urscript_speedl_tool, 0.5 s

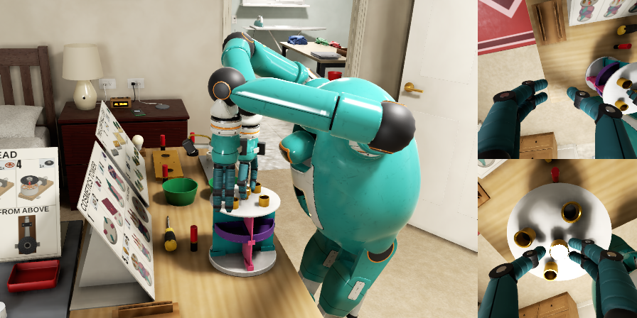R 35 512 1083, 1 100 -1, 23 0 97, 35, tips 0 -27 145, 12 25 147, -12 26 147. L -17 424 843, -1 100 1, 1 -1 100, 29, tips 0 24 146, 12 -23 147, -12 -23 147. Base. Camera 1524, 1 37 93, 100 -3 0

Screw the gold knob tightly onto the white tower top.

speedl(in_tool([-0.002, 0.002, 0.000, 0.01, 0.01, -2.15]), a=5) # right
rq_move(184) # right
set_thumb([0.000, 0.000, 0.000]) # right
set_index([0.000, 0.000, 0.000]) # right
set_middle([0.000, 0.000, 0.000]) # right
speedl(in_tool([0.000, 0.000, 0.000, 0.00, 0.00, 0.00]), a=5) # left
rq_move(196) # left
set_thumb([0.000, 0.000, 0.000]) # left
set_index([0.000, 0.000, 0.000]) # left
set_middle([0.000, 0.000, 0.000]) # left
set_base([0.000, 0.000, 0.000])
